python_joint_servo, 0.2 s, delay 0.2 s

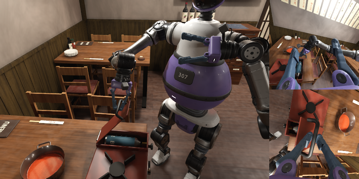R joints 60 20 -54 95 -133 96 16, 570 -83 296, 37 13 -92, 61 -78 13, 10. L joints 39 34 -10 141 -107 62 41, 396 97 570, 48 -87 -4, -74 -43 52, 100. Torso joints 291. Camera 947 394 782, -59 -59 -55, -70 71 0
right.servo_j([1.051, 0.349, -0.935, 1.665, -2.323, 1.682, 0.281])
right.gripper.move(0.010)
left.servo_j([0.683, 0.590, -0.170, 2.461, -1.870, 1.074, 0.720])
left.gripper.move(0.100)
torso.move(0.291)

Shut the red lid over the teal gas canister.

right.servo_j([1.081, 0.258, -1.280, 1.709, -2.499, 1.661, 0.534])
right.gripper.move(0.000)
left.servo_j([0.337, 0.567, -0.139, 2.394, -1.907, 0.914, 0.599])
